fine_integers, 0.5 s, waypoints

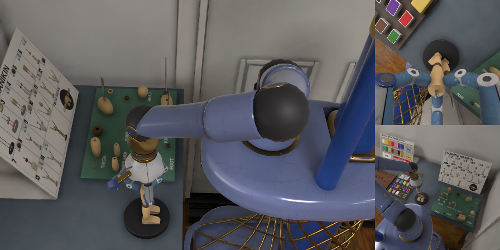R 368 139 156, 0 1 -100, 24 -97 -1, 21, tips 0 -19 132, 15 9 132, -16 9 132. Base. Camera 315 808 1160, -4 -66 -75, -100 1 5
36774,13897,15565,-31113,-3722,-22,2101,0,-1934,13187,1506,893,13198,-1639,894,13196,0,0,0

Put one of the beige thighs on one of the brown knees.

36776,13913,15443,-31112,-3718,-24,2662,0,-2262,13223,1803,1060,13231,-1833,1022,13215,2,-2,0
